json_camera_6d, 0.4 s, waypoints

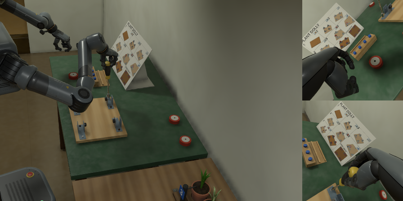R -236 -189 1918, -13 78 61, 65 -40 65, 24, tips 19 27 126, 25 66 126, 6 68 121, -14 43 56. L -542 -307 2196, -9 80 59, -100 -6 -7, 8, tips 17 -29 107, 25 -64 109, 6 -44 75, -13 -40 67. Base. Camera 2022, 9 -81 -58
{"right": {"position": [-0.236, -0.189, 1.918], "rotation": [-0.752, -0.479, 0.452, 0.646, -0.404, 0.647], "gripper": 0.024, "thumb": [0.019, 0.027, 0.126], "index": [0.025, 0.066, 0.126], "middle": [0.006, 0.068, 0.121], "ring": [-0.014, 0.043, 0.056]}, "left": {"position": [-0.542, -0.307, 2.196], "rotation": [0.018, 0.593, -0.805, -0.996, -0.062, -0.068], "gripper": 0.008, "thumb": [0.017, -0.029, 0.107], "index": [0.025, -0.064, 0.109], "middle": [0.006, -0.044, 0.075], "ring": [-0.013, -0.040, 0.067]}, "base": [0.000, 0.000, 0.000]}

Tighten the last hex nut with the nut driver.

{"right": {"position": [-0.235, -0.194, 1.917], "rotation": [-0.490, -0.584, 0.647, 0.865, -0.231, 0.446], "gripper": 0.009, "thumb": [0.025, 0.069, 0.108], "index": [0.023, 0.042, 0.117], "middle": [0.006, 0.049, 0.112], "ring": [-0.014, 0.043, 0.056]}, "left": {"position": [-0.541, -0.307, 2.197], "rotation": [0.018, 0.592, -0.805, -0.996, -0.063, -0.068], "gripper": 0.008, "thumb": [0.017, -0.029, 0.107], "index": [0.026, -0.064, 0.109], "middle": [0.006, -0.044, 0.074], "ring": [-0.013, -0.040, 0.067]}, "base": [0.000, 0.000, 0.000]}
